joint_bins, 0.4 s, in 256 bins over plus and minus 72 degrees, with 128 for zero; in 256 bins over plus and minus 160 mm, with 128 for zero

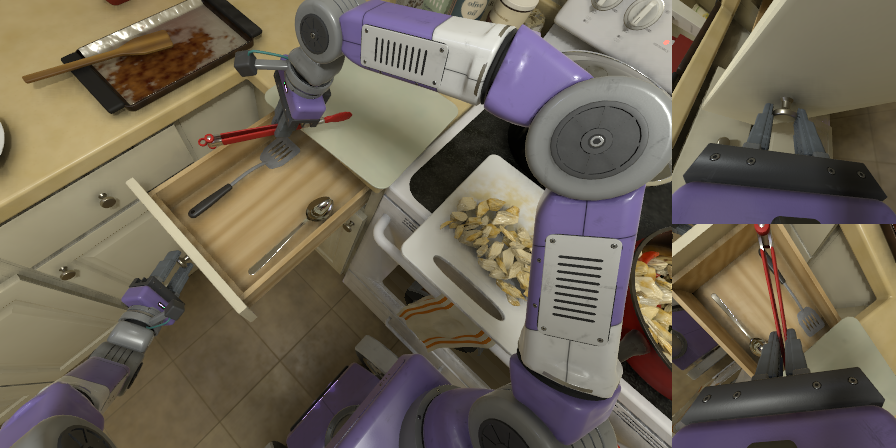R joints 28 36 30 75 -30 57 120, 589 -277 264, 30 18 -94, 87 -45 19, 11. L joints -5 72 -22 88 114 59 -41, 604 17 46, 53 -76 -37, -58 0 -82, 31. Torso joints 183. Camera 275 -39 730, 22 -34 -91, -71 -70 9

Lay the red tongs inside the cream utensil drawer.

126 136 136 130 123 128 111 15 128 128 128 128 128 128 128 1 128
